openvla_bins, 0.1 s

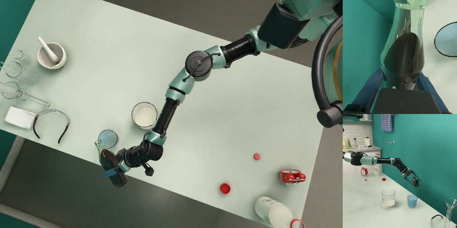R -233 204 876, -69 37 62, 35 -57 74, 59. Camera 1043, 0 -16 -99

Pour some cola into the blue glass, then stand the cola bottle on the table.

129 133 138 116 133 127 155
